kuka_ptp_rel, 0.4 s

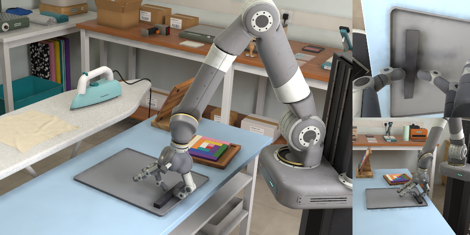R joints -2 21 -11 136 -5 19 24, 455 -79 802, 11 -9 -99, 79 -60 14, 25, tips 0 -25 158, 30 122 159, 0 23 160, -30 125 157. Torso joints 686. Base. Camera 654 1381 1698, -13 -91 -39, -99 12 5

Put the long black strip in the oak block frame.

PTP_REL {A1 0.14, A2 0.47, A3 0.13, A4 0.02, A5 0.29, A6 -0.58, A7 0.03}
GRIP(23.0)
SET_thumb({thumb_x 0.0, thumb_y 1.9, thumb_z 0.0})
SET_middle({middle_x 0.0, middle_y -2.0, middle_z 0.4})
